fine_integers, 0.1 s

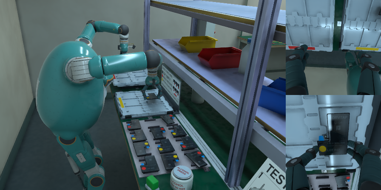R 449 39 59, 2 -1 -100, 100 1 2, 71, tips 0 -46 145, 12 42 146, -12 42 146. L 315 318 210, 0 1 -100, 0 -100 -1, 126, tips 0 75 145, 12 -74 147, -12 -74 147. Base. Camera 48 -1344 709, 22 89 -40, 97 -23 1
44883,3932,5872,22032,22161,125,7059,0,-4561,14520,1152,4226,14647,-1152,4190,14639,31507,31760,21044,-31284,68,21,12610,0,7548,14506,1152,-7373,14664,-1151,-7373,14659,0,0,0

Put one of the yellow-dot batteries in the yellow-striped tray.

46348,9968,5972,22140,22075,258,5583,0,-3586,14453,1152,3459,14585,-1152,3421,14578,31498,31768,21091,-31292,66,4,12610,0,7543,14560,1151,-7343,14656,-1152,-7296,14658,3,14,0
